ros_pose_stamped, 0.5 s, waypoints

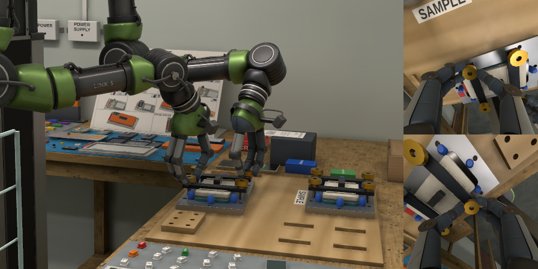R 316 35 63, 1 0 -100, -55 -84 -1, 18, tips 0 -19 144, 12 18 147, -12 16 146. L 419 124 64, 0 0 -100, -35 -94 0, 18, tips 0 19 145, 12 -17 147, -12 -17 147. Base. Camera 669 -1224 411, -25 95 -20, 97 26 3
right_pose: {position: {x: 0.3160, y: 0.0347, z: 0.0627}, orientation: {x: -0.959, y: 0.285, z: -0.003, w: 0.003}}
right_gripper: {position: 0.0183}
right_thumb: {thumb_x: 0.0000, thumb_y: -0.0185, thumb_z: 0.1435}
right_index: {index_x: 0.0115, index_y: 0.0178, index_z: 0.1467}
right_middle: {middle_x: -0.0115, middle_y: 0.0161, middle_z: 0.1461}
left_pose: {position: {x: 0.4185, y: 0.1236, z: 0.0635}, orientation: {x: -0.984, y: 0.179, z: 0.000, w: 0.000}}
left_gripper: {position: 0.0185}
left_thumb: {thumb_x: 0.0000, thumb_y: 0.0186, thumb_z: 0.1450}
left_index: {index_x: 0.0115, index_y: -0.0174, index_z: 0.1470}
left_middle: {middle_x: -0.0115, middle_y: -0.0167, middle_z: 0.1467}
base: {forward: 0.0000, left: 0.0000, turn_left: 0.000}

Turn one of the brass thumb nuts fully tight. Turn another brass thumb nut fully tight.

right_pose: {position: {x: 0.3148, y: 0.0348, z: 0.0633}, orientation: {x: -0.994, y: -0.113, z: -0.003, w: 0.002}}
right_gripper: {position: 0.0210}
right_thumb: {thumb_x: 0.0000, thumb_y: -0.0195, thumb_z: 0.1433}
right_index: {index_x: 0.0115, index_y: 0.0183, index_z: 0.1464}
right_middle: {middle_x: -0.0115, middle_y: 0.0168, middle_z: 0.1458}
left_pose: {position: {x: 0.4199, y: 0.1238, z: 0.0635}, orientation: {x: -0.984, y: -0.177, z: 0.001, w: 0.002}}
left_gripper: {position: 0.0249}
left_thumb: {thumb_x: 0.0000, thumb_y: 0.0215, thumb_z: 0.1444}
left_index: {index_x: 0.0115, index_y: -0.0207, index_z: 0.1462}
left_middle: {middle_x: -0.0115, middle_y: -0.0201, middle_z: 0.1459}
